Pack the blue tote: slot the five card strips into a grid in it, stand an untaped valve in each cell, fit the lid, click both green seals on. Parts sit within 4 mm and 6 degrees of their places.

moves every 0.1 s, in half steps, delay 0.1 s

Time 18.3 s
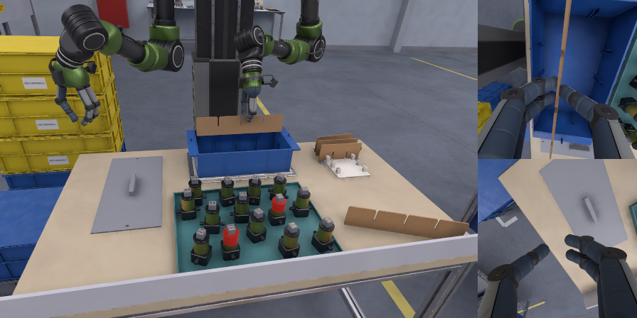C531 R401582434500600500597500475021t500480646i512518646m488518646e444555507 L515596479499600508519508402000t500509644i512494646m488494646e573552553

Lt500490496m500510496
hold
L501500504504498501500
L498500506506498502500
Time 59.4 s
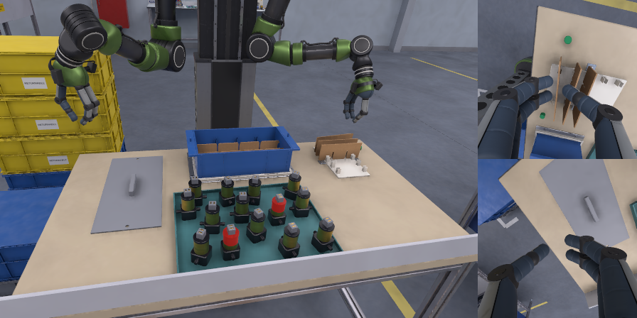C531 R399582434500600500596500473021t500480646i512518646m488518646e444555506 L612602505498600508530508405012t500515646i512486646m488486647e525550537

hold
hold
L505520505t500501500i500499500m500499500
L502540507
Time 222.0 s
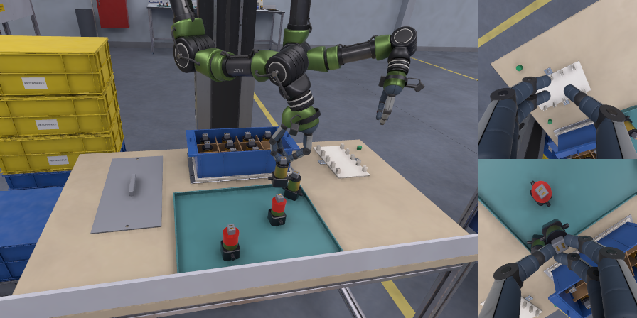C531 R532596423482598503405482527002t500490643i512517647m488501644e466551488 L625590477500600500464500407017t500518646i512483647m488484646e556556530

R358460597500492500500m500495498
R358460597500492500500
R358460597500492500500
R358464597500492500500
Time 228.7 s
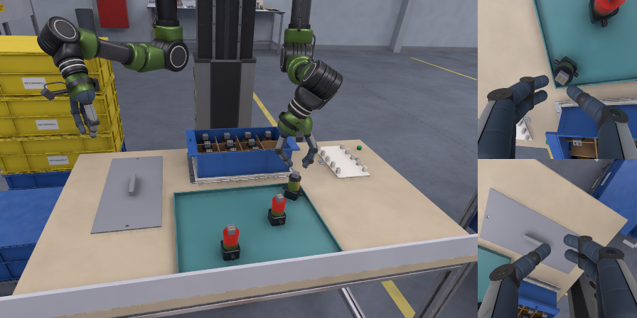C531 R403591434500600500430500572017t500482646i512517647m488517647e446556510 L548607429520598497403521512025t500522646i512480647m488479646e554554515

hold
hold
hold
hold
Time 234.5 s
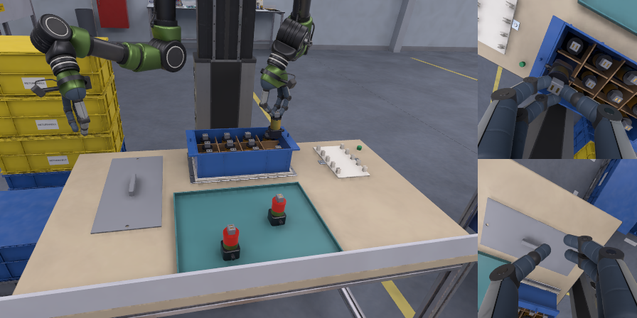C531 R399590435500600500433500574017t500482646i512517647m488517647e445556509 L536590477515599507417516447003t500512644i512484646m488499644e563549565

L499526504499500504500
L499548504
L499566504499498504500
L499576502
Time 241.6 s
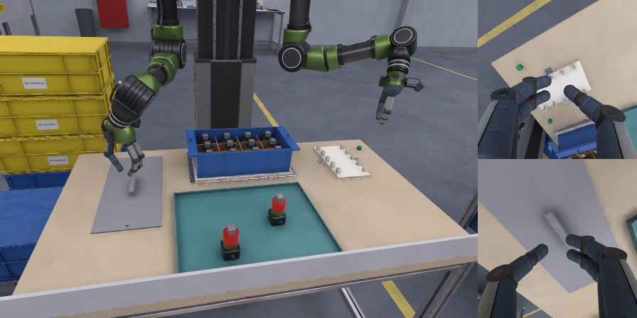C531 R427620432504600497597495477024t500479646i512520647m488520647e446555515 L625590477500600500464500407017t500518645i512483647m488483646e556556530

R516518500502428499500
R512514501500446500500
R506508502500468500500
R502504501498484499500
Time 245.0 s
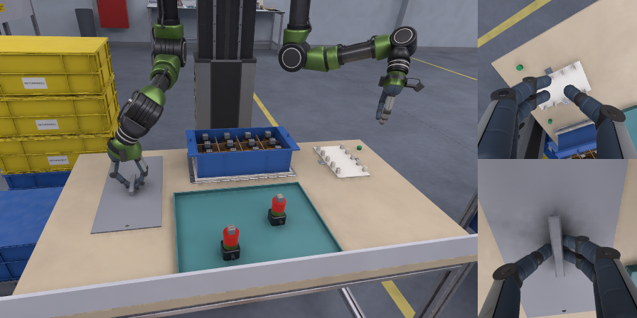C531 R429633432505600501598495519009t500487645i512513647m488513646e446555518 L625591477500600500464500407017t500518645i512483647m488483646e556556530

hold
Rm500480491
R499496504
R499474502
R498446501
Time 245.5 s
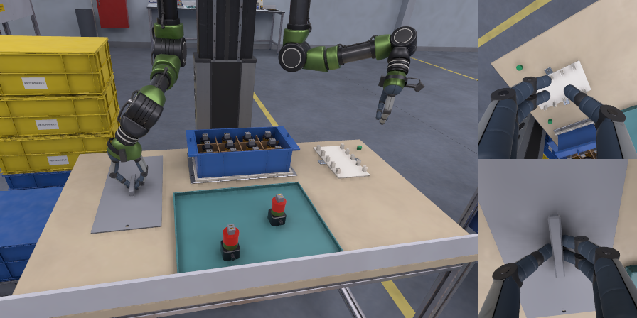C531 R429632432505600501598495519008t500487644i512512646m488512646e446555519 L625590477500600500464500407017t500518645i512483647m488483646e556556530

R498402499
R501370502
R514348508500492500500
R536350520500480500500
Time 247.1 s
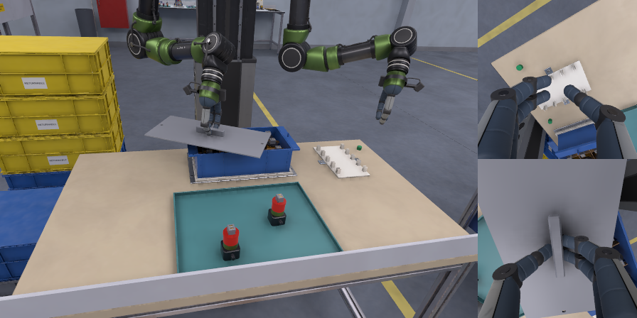C531 R491599462500600504517496598008t500488644i512512646m488512646e423551526 L625590477500600500464500407017t500518645i512483647m488483646e556556530

R624512564502430499500
R596518551502446499500
R558516532502466499500
hold
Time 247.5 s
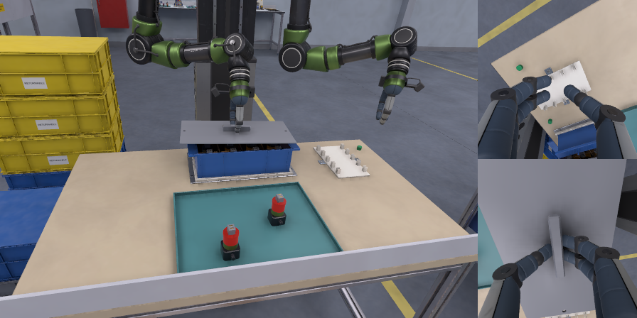C531 R507601470498600505486495599008t500488644i512512646m488512646e426553519 L625591477500600500464500407017t500518645i512483647m488483646e556556530

hold
R501500502
hold
hold
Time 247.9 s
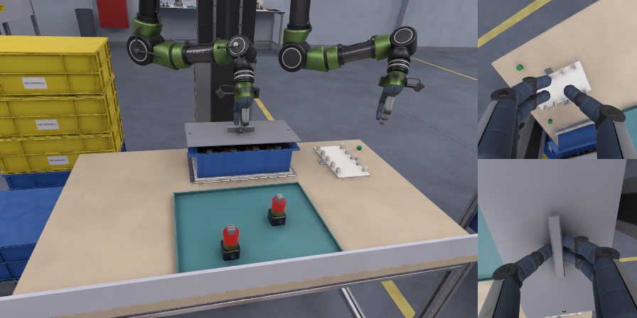C531 R509602472499600505481495598008t500488644i512512646m488512646e427553518 L625590477500600500464500407017t500518645i512483647m488483646e556556530

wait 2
R499502502
R501506502502500501500
R501510502
R499512502
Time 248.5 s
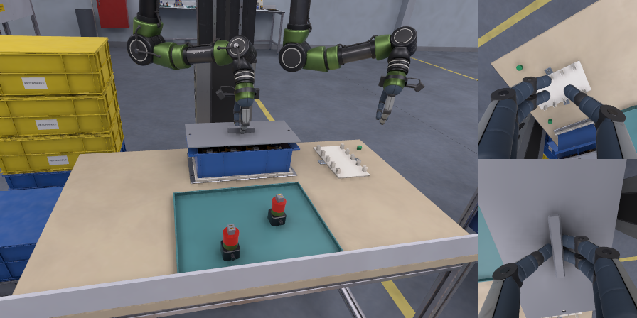C531 R510603472499600506481494598008t500488644i512512646m488512646e427553518 L625591477500600500464500407017t500518645i512483647m488483646e556556530

R499514502
R498514501
R498514501
R498512501
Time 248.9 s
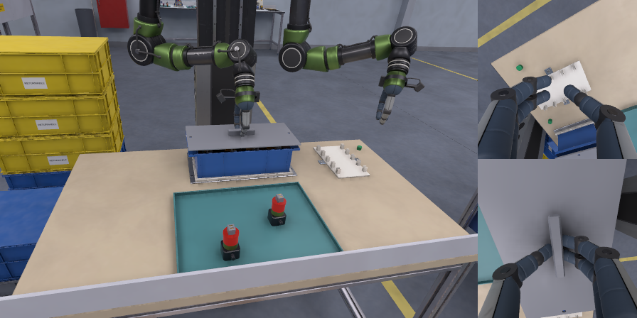C531 R510605472498600506481494598008t500488644i512512646m488512646e427553517 L625591477500600500464500407017t500518645i512483647m488483646e556556530

R498512501
R499512502
hold
hold
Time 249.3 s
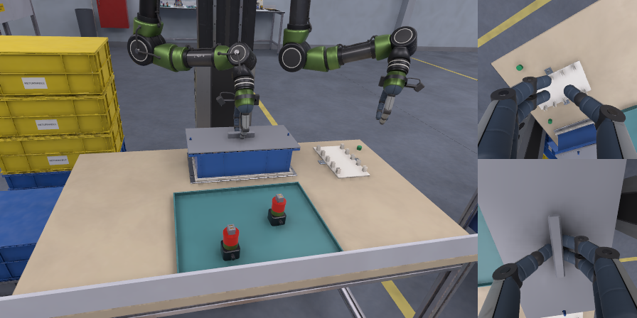C531 R510608472498600506481494598008t500488644i512512646m488512646e427553518 L625591477500600500464500407017t500518645i512483647m488483646e556556530

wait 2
R498500501t500512495i500489496m500489496
Rt500500501i500499500m500499500
Rt500498500i500501500m500501500
Rt500497500i500503500m500503500
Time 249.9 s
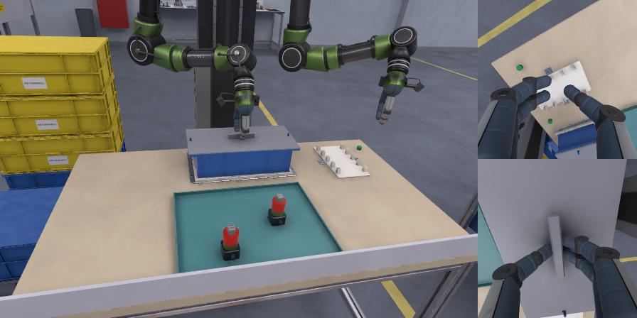C531 R510608471499600506481494598010t500486645i512513647m488513647e427553518 L625590477500600500464500407017t500518645i512483647m488483646e556556530

Rt500497499i500503499m500504499
Rt500497500i500503500
Rt500497500
Rt500497500m500501500
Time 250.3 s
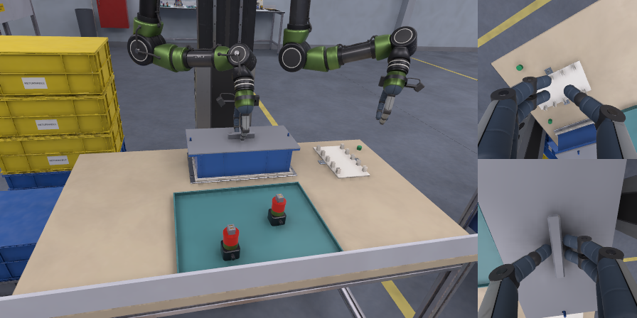C531 R510608472498600506481494598017t500483644i512517647m488517646e427553518 L625591477500600500464500407017t500518645i512483647m488483646e556556530

Ri500501500
hold
Rt500498501
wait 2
R498474501500502500500 L500512515500486500500t500505500i500496500m500496500
R488448499500506500500 L503528528500470500500
R454428488500524500500t500500501i500501500m500501501 L504552549502446501500
R410428474498546499500 L506568564502428499500t500501500m500498500
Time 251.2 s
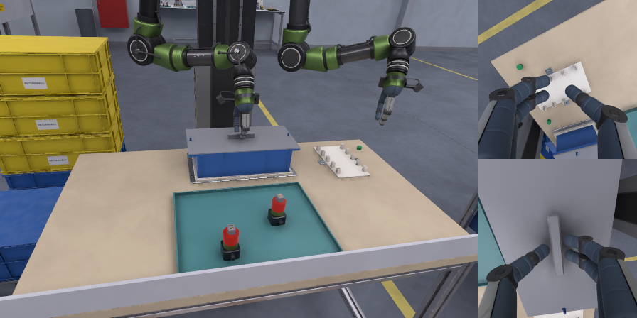C531 R509605471498600506482494598019t500481645i512517647m488517646e427553518 L626592479500600500469500405023t500521645i512481647m488481646e555556530

R370446461498568499500 L506580576504416499500
R347466453498580499500t500499500i500501500m500501500 L507586583504410499500
R335482450498586501500 L509588583504408499500
R332488449498588501500 L511590584504408499500
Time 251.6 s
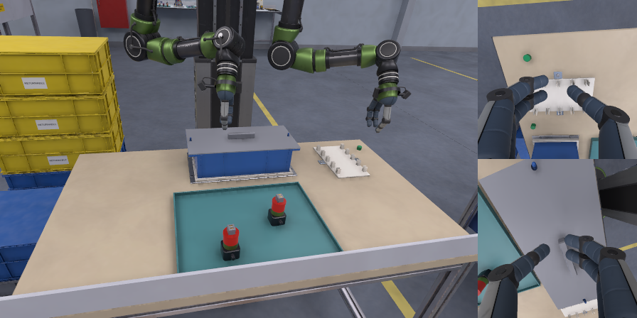C531 R490595465502600506517494598021t500481645i512519647m488519647e421550528 L627606491499600502517503401026t500522645i512479647m488479647e542555534

R332490447497590503500 L511590582504408499500
R332492447497590503500 L512588580504410499500
R332492447497590505500 L510576569504422499500
R332492447497590505500 L508560556502438499500
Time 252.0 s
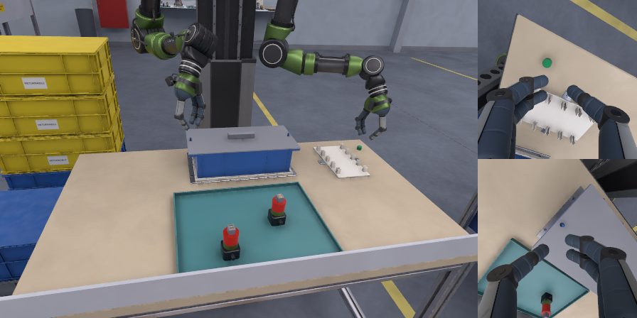C531 R467594457504600504556494582022t500480645i512519647m488519647e425549539 L629618502497600503557504418026t500522645i512479647m488479647e537554534

R330492446497590505500 L503536534502462499500
R331492444497590505500
R329492444498590506500
R328492446500590506500 L499502502500498500500
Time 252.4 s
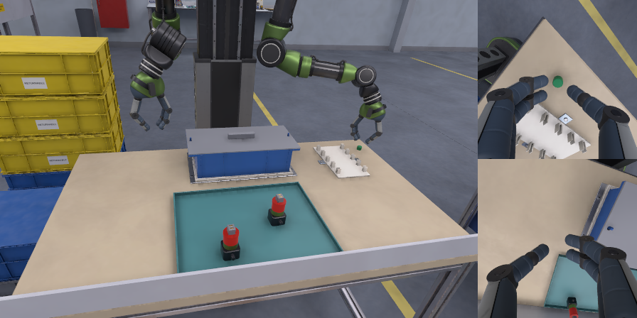C531 R438592448504600501591496541022t500480645i512519647m488519647e445552537 L630626509496600503577505437026t500522645i512479647m488479647e535553534

R328492446500588506500
R334490447500586506500
R355492453500574506500
R386492463501560504500
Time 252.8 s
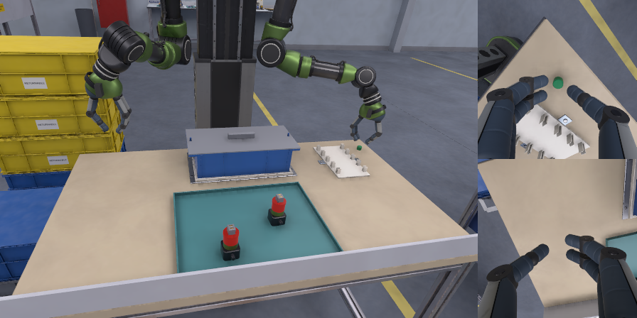C531 R411591439502600500600498494022t500480645i512519647m488519647e448555517 L630626509496600503578505437026t500522645i512479647m488479647e535553534

R425494478499538504500
hold
R484498498499508502500
R498498501
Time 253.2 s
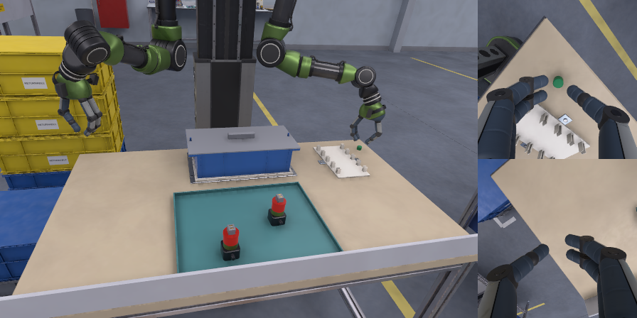C531 R400590435501600500596499474022t500480645i512519647m488519647e446556509 L629626509496600503578505437026t500522645i512479647m488479647e535553534

R499498502
hold
L499504498
L499516496
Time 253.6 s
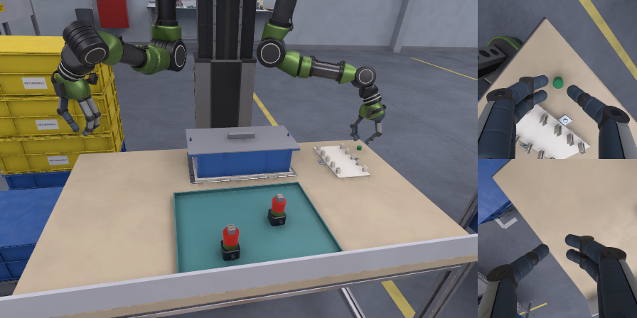C531 R399590435500600500596500473022t500480645i512519647m488519647e445556509 L630626509496600503578505437026t500522645i512479647m488479647e535553534

L500526494
L499534496
L499534498
L500530500
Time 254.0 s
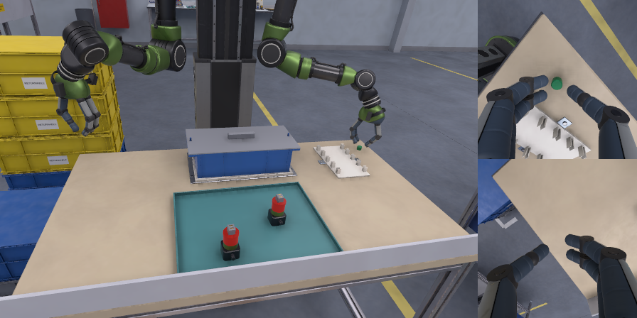C531 R399590435500600500596500473022t500480645i512519647m488519647e445556509 L629630508496600503578505437026t500522645i512479647m488479647e536554534

L500522500
hold
hold
hold
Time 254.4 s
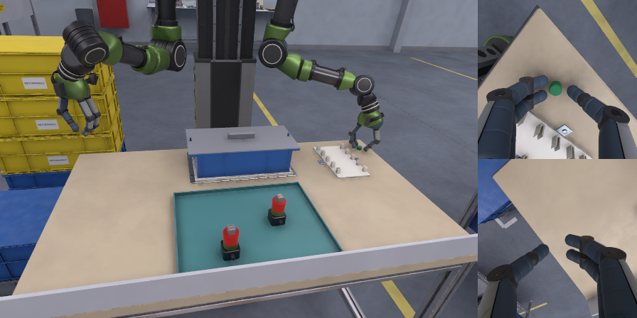C531 R399590435500600500596500473022t500480645i512519647m488519647e446556509 L629633508496600503578505437026t500522645i512479647m488479647e537554534

Lt500496500i500505500m500504500
Li500506500m500505500
Lt500495500m500505500
Lt500495500i500506500m500505500
Lt500496500i500506500m500505500
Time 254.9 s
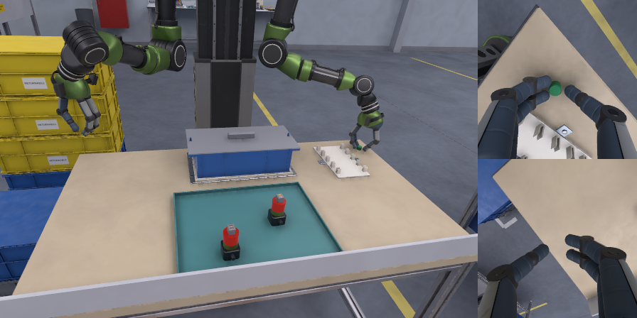C531 R399590435500600500596500473022t500480645i512519647m488519647e446556509 L629634508496600503578505437016t500517645i512485647m488484647e537554534

Lt500495500i500506500m500505500
Lt500498500i500506499m500505500
Lt500498499i500502499m500502499
Lt500494498i500505498m500504498
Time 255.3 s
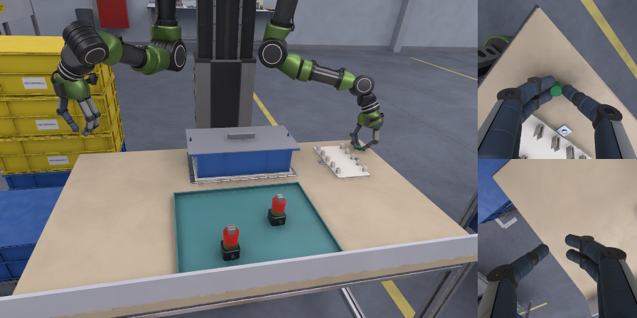C531 R399590435500600500596500473022t500480645i512519647m488519647e446556509 L629633508496600503578505437010t500515646i512489647m488487647e537554534

Lt500490496i500507497m500507497
L501496502t500489495i500508496
L500476500i500509497m500508497
L502450494500504500500t500490496i500509497m500509497
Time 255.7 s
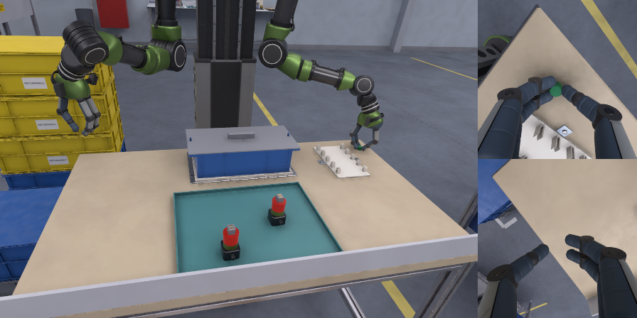C531 R399590435500600500596500473022t500480645i512519647m488519647e446556509 L629633508496600503578505437007t500513645i512490647m488487647e537554534

L504426468500524500500
L511412437502546501500t500491497
L514412409502568501500
L517418391502580501500
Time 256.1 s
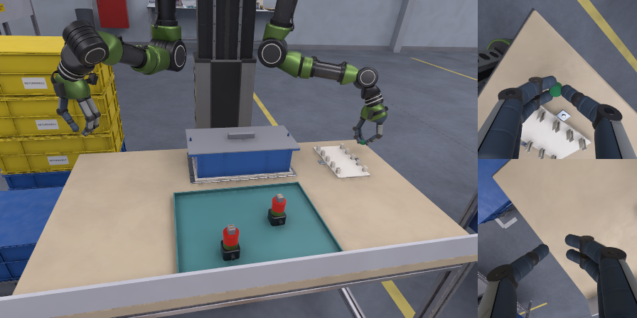C531 R399590435500600500596500473022t500480645i512519647m488519647e446556509 L630622502497600504568506427007t500513645i512490647m488487647e539554535

L517426382499586502500
L518430379499588502500
L518430379499590502500
L516432380499590502500
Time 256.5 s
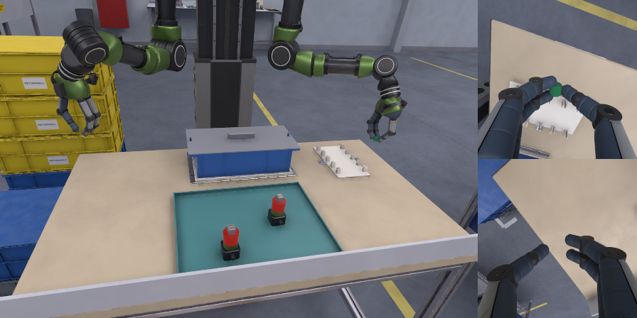C531 R399590435500600500596500473022t500480645i512519647m488519647e446556509 L633611484499600507529507404007t500513645i512490647m488488647e552556531

L506432386499590502500
L492436392499590502500
L468438404499588502500
L441444420499588502500
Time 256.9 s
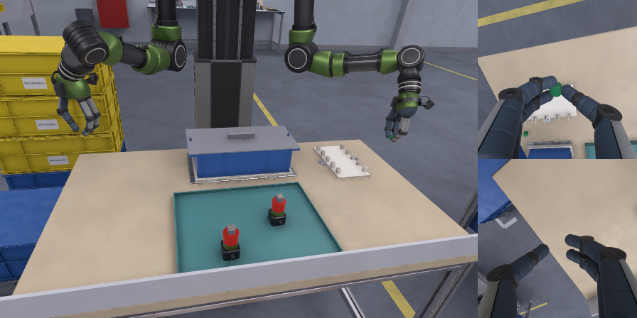C531 R399590435500600500596500473022t500480645i512519647m488519647e446556509 L635601467501600507486507401007t500513645i512490647m488488647e563555525

L405452445500584500500
L374462468500578500500
L350476497500566500500
L340488517500554500500
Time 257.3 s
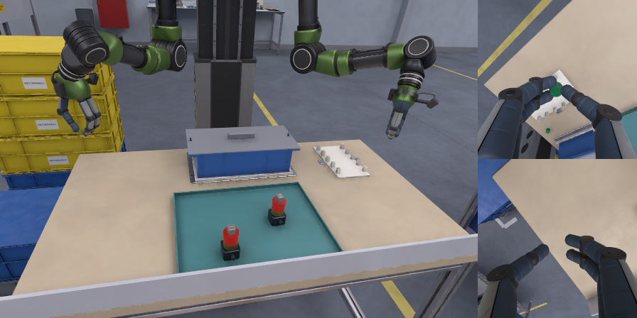C531 R400590435500600500596500473022t500480645i512519647m488519647e446556509 L623594456505600506443508419007t500513645i512491647m488488647e565555522

L337498535500540500500
L341504546502532501500
L342510555501524502500
L345514560501518502500
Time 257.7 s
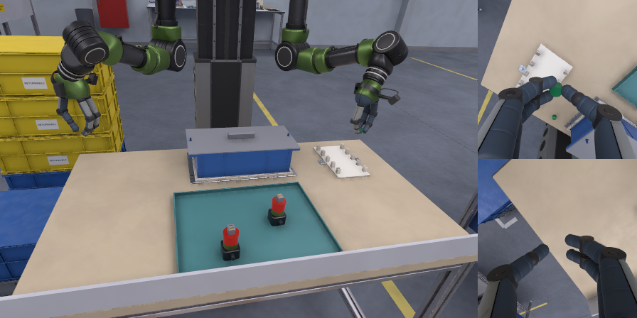C531 R399590435500600500596500473022t500480645i512519647m488519647e446556509 L594592461508600505422509438007t500513645i512491647m488488647e550555536

L348516565499514502500
L349516567499512502500
L351516570500510500500
L358518567500508500500
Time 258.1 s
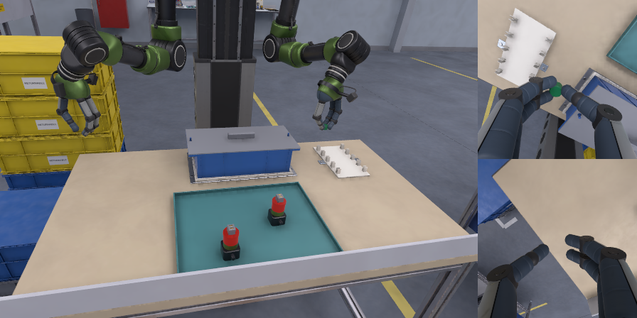C531 R399590435500600500596500473022t500480645i512519647m488519647e446556509 L573595469508600505418509444007t500513645i512491647m488488647e544553551

L379516559500506500500
L407512547499506502500
L442508530
L471504517
